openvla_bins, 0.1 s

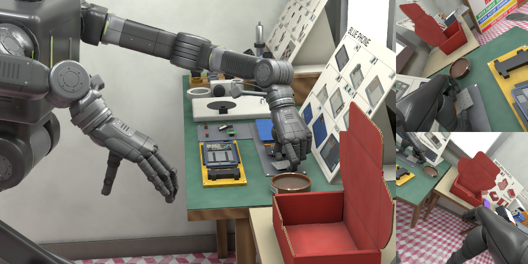R -103 101 1073, 5 94 34, 99 1 -16, 96, tips 15 -12 123, 21 106 124, 4 106 125, -13 107 122, -28 104 102. L 200 83 1410, 4 93 36, -27 -34 90, 27, tips 16 -17 107, 16 -76 108, 6 -44 74, -10 -40 66, -22 -40 59. Base. Camera 1329, -5 -94 -35

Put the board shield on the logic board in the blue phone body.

128 128 128 128 128 128 255 128 128 128 128 128 128 128 128 128 128 128 128 128 128 128 128 128 128 128 128 128 57 128 128 128 128 129 128 128 128 128 128 128 128 128 128 128 128 128 128
